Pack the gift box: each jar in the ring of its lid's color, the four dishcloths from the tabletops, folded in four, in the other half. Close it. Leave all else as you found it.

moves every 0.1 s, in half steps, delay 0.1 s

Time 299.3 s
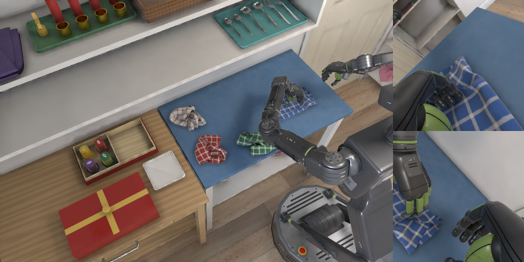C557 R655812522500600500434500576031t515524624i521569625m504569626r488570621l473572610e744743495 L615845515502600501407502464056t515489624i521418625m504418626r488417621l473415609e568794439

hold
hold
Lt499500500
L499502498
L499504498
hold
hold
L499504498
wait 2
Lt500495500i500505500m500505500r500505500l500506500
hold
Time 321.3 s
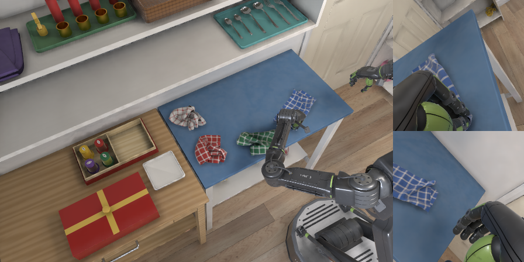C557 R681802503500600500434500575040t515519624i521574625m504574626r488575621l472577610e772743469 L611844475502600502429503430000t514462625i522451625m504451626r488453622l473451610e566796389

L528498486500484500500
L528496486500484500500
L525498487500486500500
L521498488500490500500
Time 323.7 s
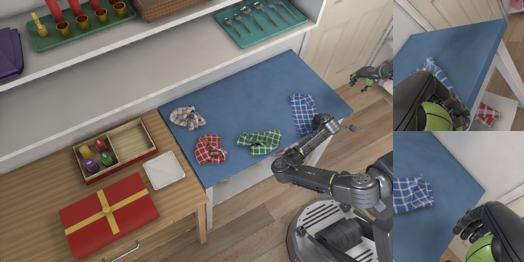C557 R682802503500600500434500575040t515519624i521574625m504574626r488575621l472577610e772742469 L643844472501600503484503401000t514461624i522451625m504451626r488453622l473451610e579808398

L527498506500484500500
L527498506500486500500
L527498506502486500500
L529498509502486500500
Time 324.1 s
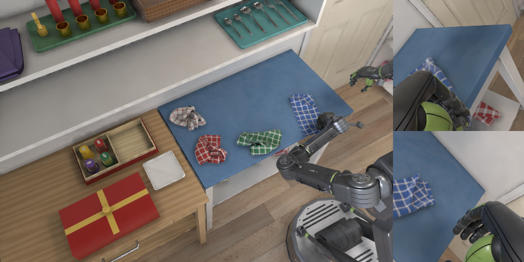C557 R682802504500600500434500575040t515519624i521574625m504574626r488575621l472577610e772742469 L649845474500600503495503400000t514461624i522451625m504451626r488453622l473451610e585811403

L529500509500486500500
L526500510500486500500
L526498510500486500500
L526498510500486500500
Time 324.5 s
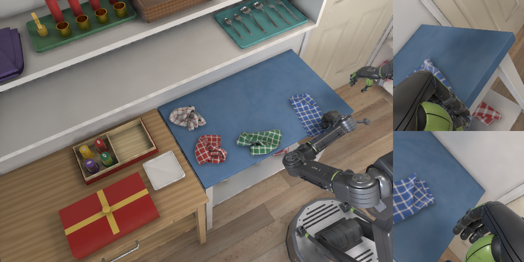C557 R682802504500600500434500575040t515519624i521574625m504574626r488575621l472577610e772742469 L655845476500600504506504400000t514461624i522451625m504451626r488453622l473451610e593813408

L522498509500488500500e528498521
L517498508500490500500
L509498504
hold
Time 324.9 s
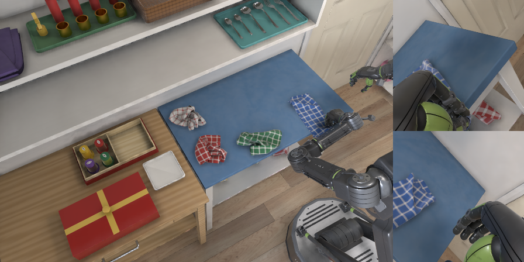C557 R682802504500600500434500575040t515519624i521574625m504574626r488575621l472577610e772742469 L659845479499600503514503401000t514461624i522451625m504451626r488453622l473451610e599813412

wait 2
Lt502487495i499506497m500502498r500497500l499498500
Lt501499498i500492501m500492500r500492500l498489501
Lt501512500i500483501m500485500r499482501l498481501
Lt501516500i500481500m500482500r500480501l500481500
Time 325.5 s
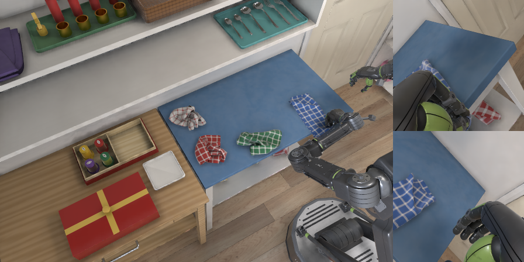C557 R682802503500600500434500575040t515519624i521574625m504574626r488575621l472577610e772742469 L660845479499600503514503401000t514462624i522451625m504450625r488451622l472448610e600813412

Lt501517501i499481499r500486500l501488499
Lt500509500m500490500r501491499l501493499
Lt500503500i500494500r500495499l501495499
Li500499500r500496500
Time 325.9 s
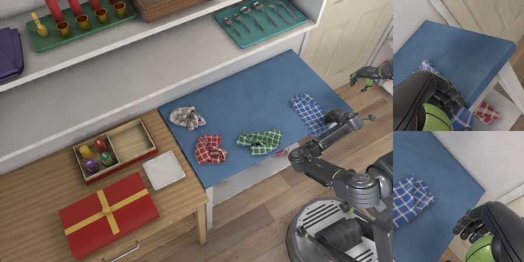C557 R682802504500600500434500575040t515519624i521574625m504574626r488575621l472577610e772742469 L660845479499600503514503401033t515478624i521429626m504431625r488432622l472430610e600813412

hold
hold
hold
hold
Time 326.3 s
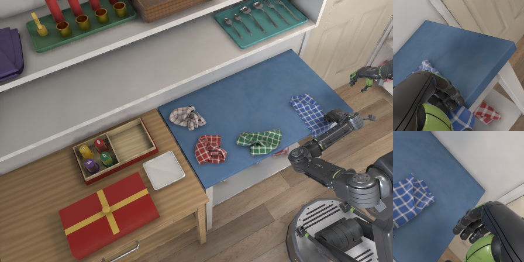C557 R682802504500600500434500575040t515519624i521574625m504574626r488575621l472577610e772742469 L660845479499600503514503401035t515479624i521428626m504428625r488428622l472426609e600813412

hold
hold
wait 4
L495484495506500499500t500504500i500496500m500496500r500495500l500495500
L492472490512500501500t500507500i500493500m500493500r500492500l500493500
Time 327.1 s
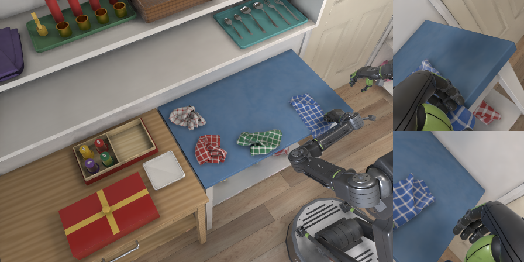C557 R682802504500600500434500575040t515519624i521574625m504574626r488575621l472577610e772742469 L660845479499600504514504401035t515479624i521428626m504428625r488428622l472426609e600813412

L487464487514500501500i500493500m500493500
L480462481514498501500l500496500
L472464477518498502500
L467472476519496505500
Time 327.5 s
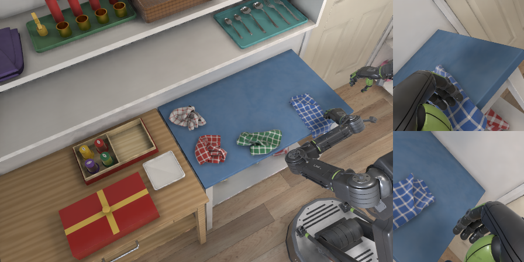C557 R682802503500600500434500575040t515519624i521574625m504574626r488575621l472577610e772742469 L656837476498599515515515402049t515485624i521421626m504421625r488420622l472419609e596813410

L465476473518496504500
L465478473516496502500e465496475
L465480475514496501500
L468484480512496503500
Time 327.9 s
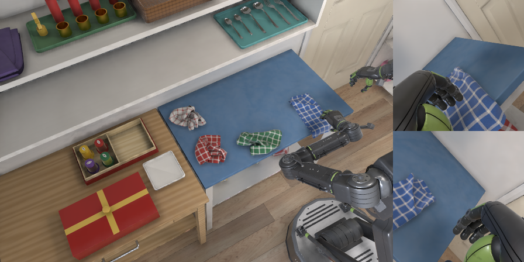C557 R682802503500600500434500575040t515519624i521574625m504574626r488575621l472577610e772743469 L649832472495596528517528406050t515485624i521421626m504421625r488420622l472418609e589813404

L477488482510498502500
L485490486508498502500
L492494492
hold
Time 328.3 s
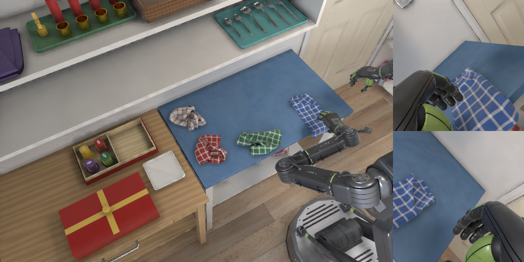C557 R682802503500600500434500575040t515519624i521574625m504574626r488575621l472577610e772743469 L645830469493594533518534408050t515485624i521421626m504420625r488420622l472418609e584812400

L498498500
hold
hold
hold
B496499500
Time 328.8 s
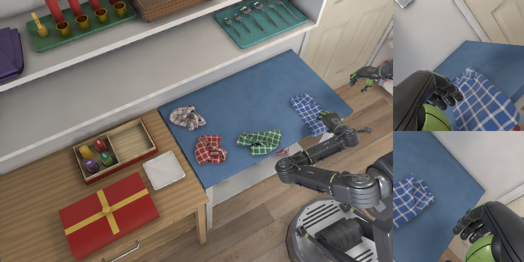C557 R682802504500600500434500575040t515519624i521574625m504574626r488575621l472577610e772743469 L644830469493594534518534408050t515485624i521421626m504420625r488420622l472418609e584812400

B485495500
B471490500
B458486500
B449483500
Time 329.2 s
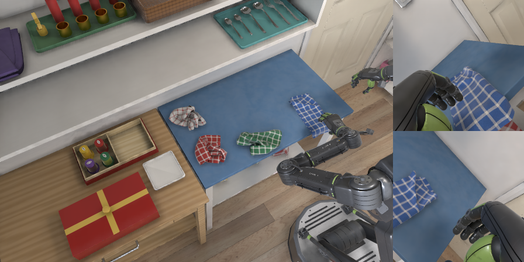C557 R685802500501600500434501575040t515519624i521574625m504574626r488575621l472577610e777743464 L647831465494594533519534408050t515485624i521421626m504420625r488420622l472418609e588812395

B447482500
B451484500
B461487500
B474491500
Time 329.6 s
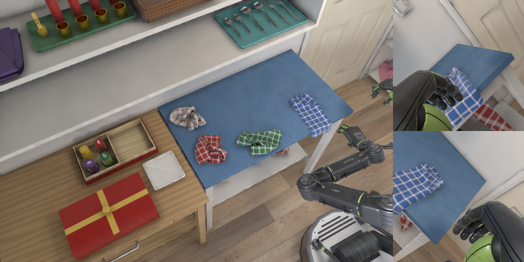C557 R703801482499600501434499575040t515519624i521574625m504574626r488575621l472577610e793743448 L666829447493594534518535408050t515485624i521421626m504420625r488420622l472418609e604812379

hold
hold
hold
hold
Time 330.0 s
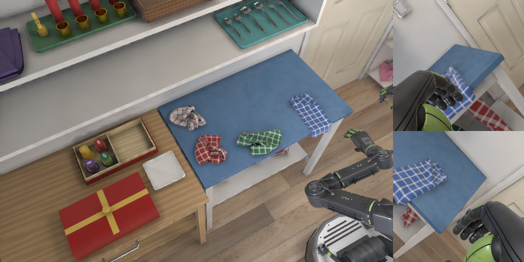C557 R707801477500600501434499575040t515519624i521574625m504574626r488575621l472577610e797742443 L670830443493594534518534408050t515485624i521421626m504420625r488420622l472418609e609812374

hold
hold
hold
hold
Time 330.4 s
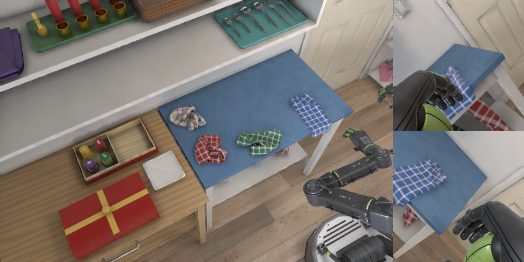C557 R707801478500600500434500575040t515519624i521574625m504574626r488575621l472577610e797743443 L670830443493594534518534408050t515485624i521421626m504420625r488420622l472418609e609812374

hold
hold
L490502498508500502500
L478506499516500504500
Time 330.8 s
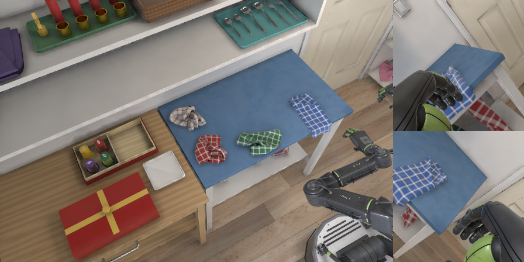C557 R707802478500600500434500575040t515519624i521574625m504574626r488575621l472577610e797743443 L669830444493594533518534408050t515485624i521421626m504420625r488420622l472418609e609812374

L465512500523502505500
L457516500531502507500
L454516502534502506500
L454518502532502505500
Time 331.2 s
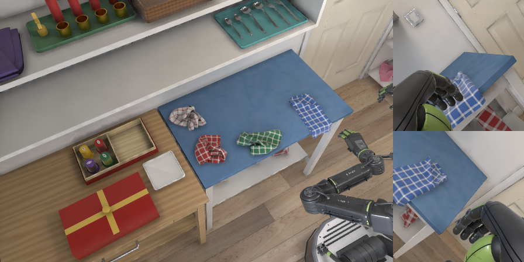C557 R707802478500600500434500575040t515519624i521574625m504574626r488575621l472577610e797743443 L663832445490587548516549415050t515485624i521421626m504420625r488420622l472418609e604814365

L454518502533502508500e476502445
L456518502533502508500e481502450
L454518502533502508500e486502454
L454520504532500505500
